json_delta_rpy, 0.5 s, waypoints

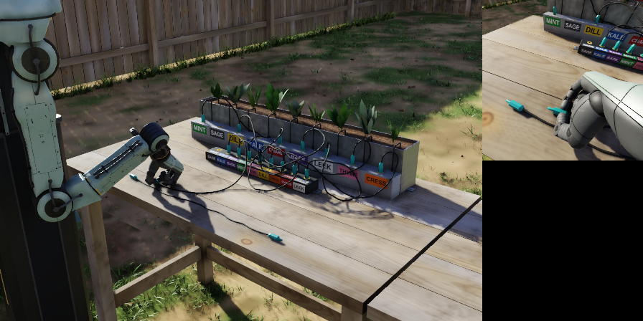R 58 365 1, -43 -18 -89, -4 98 -19, 0, tips 23 41 128, 25 67 131, 8 52 84, -14 49 75. Base. Camera 1410 -623 760, -64 66 -38, 73 69 -3

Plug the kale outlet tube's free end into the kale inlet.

{"arm": {"position": {"x": 6.2, "y": 24.0, "z": 39.1}, "rotation": {"roll": 4.2, "pitch": -2.4, "yaw": 5.8}, "thumb": {"thumb_x": 0.9, "thumb_y": 10.2, "thumb_z": -3.8}, "index": {"index_x": 1.5, "index_y": -11.0, "index_z": -5.9}, "middle": {"middle_x": 0.1, "middle_y": 0.0, "middle_z": -6.6}, "ring": {"ring_x": 0.0, "ring_y": 1.5, "ring_z": -6.0}}, "base": {"forward": -0.2, "left": 0.0, "turn_left": 0.0}}
